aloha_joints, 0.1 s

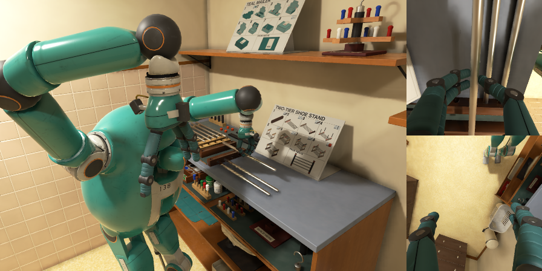R joints -9 146 40 83 -40 99 114, 400 -308 1252, 0 0 -100, -1 100 0, 126, tips 0 -75 146, 12 74 147, -12 74 147. L joints 120 19 123 128 87 67 123, 252 480 923, 0 0 -100, -47 -88 0, 11, tips 0 14 145, 12 -14 146, -12 -13 146. Torso joints 467. Base. Camera 679 -652 1485, -48 80 -36, 87 50 -4
[2.087, 0.329, 2.153, 2.240, 1.516, 1.175, 2.154, 0.08, 0.000, 0.014, 0.145, 0.012, -0.014, 0.146, -0.012, -0.013, 0.146, -0.153, 2.540, 0.693, 1.441, -0.691, 1.730, 1.991, 1.00, 0.000, -0.075, 0.146, 0.012, 0.074, 0.147, -0.012, 0.074, 0.147, 0.467, 0.000, 0.000, 0.000]

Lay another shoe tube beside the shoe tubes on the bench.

[2.117, 0.228, 2.208, 2.166, 1.506, 1.166, 2.342, 0.00, 0.000, 0.002, 0.140, 0.012, -0.004, 0.142, -0.012, -0.004, 0.143, -0.148, 2.538, 0.694, 1.441, -0.691, 1.732, 1.992, 1.00, 0.000, -0.075, 0.146, 0.012, 0.074, 0.147, -0.012, 0.074, 0.147, 0.466, 0.000, 0.000, 0.000]
